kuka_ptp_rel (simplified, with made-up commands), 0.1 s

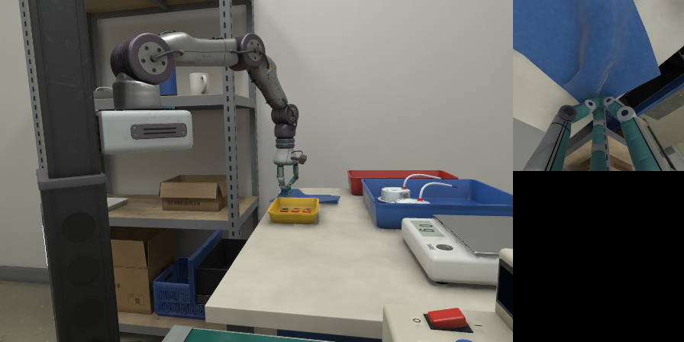R joints -10 74 71 36 -138, 502 77 777, -1 0 -100, -84 54 1, 0, tips 0 -4 123, 4 2 125, -8 5 125. Torso joints 666. Camera -153 -757 987, 54 83 -14, 83 -55 -3

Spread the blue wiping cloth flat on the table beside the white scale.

PTP_REL {A1 -0.04, A2 -0.02, A3 0.08, A4 -0.06, A5 0.04}
GRIP(49.6)
SET_index({index_x 0.1, index_y 0.0, index_z 1.5})
